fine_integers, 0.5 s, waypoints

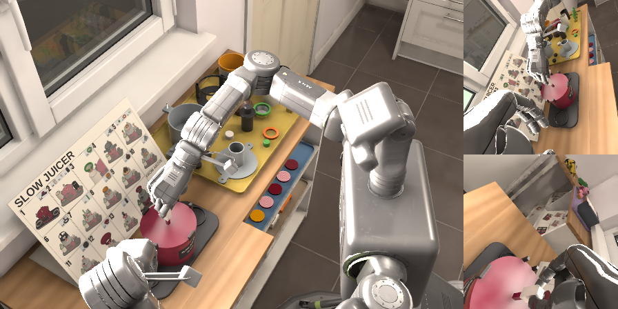R 506 -25 973, 25 -6 -97, 38 92 5, 3, tips 15 35 124, 15 62 125, 7 45 63, -10 42 56, -22 41 51. L 462 261 1152, 0 -1 -100, -20 98 0, 30, tips 15 -25 124, 24 -69 125, 6 -69 125, -10 -40 66, -21 -39 60. Base. Camera 261 667 1957, 8 -67 -74, -99 -13 0
50599,-2545,97327,5707,28218,-81,298,1537,3546,12412,1541,6154,12535,683,4534,6319,-1010,4214,5603,-2196,4133,5077,46166,26099,115244,3117,-31231,77,2959,1505,-2474,12409,2379,-6933,12543,606,-6932,12501,-997,-4010,6628,-2145,-3945,5962,0,0,0

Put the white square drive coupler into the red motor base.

50603,-2589,96683,5714,28216,-95,0,1628,4634,12061,1704,5085,12222,679,4535,6309,-1021,4233,5590,-2157,4136,5065,46158,26102,115248,3117,-31242,54,2978,1513,-2476,12429,2383,-6940,12541,680,-6980,12514,-1000,-4010,6682,-2097,-3966,5977,9,1,3
